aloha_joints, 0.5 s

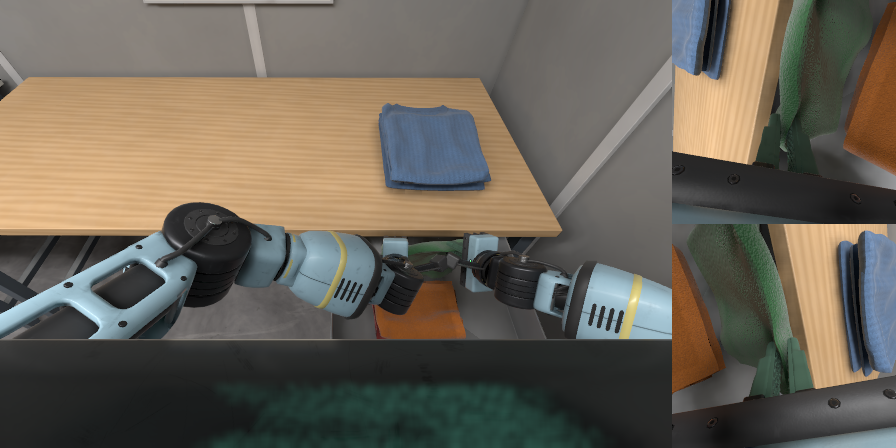R joints 49 55 -82 101 0 -36 -5, 494 -270 822, 75 18 -64, 65 0 76, 10. L joints 74 -11 -119 67 18 -62 24, 487 -132 819, 75 -15 -65, -66 -1 -75, 9. Torso joints 516. Base. Head 0 52. Camera 89 0 1434, 62 0 -79, 0 -100 0
[1.288, -0.199, -2.074, 1.161, 0.313, -1.074, 0.425, 0.08, 0.859, 0.958, -1.424, 1.766, -0.007, -0.620, -0.082, 0.09, 0.516, 0.000, 0.000, 0.000, 0.000, 0.908]

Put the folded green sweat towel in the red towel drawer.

[1.277, -0.171, -2.063, 1.307, 0.370, -1.153, 0.436, 0.05, 0.827, 1.024, -1.455, 1.896, 0.061, -0.696, -0.101, 0.06, 0.516, 0.000, 0.000, 0.000, -0.001, 0.908]
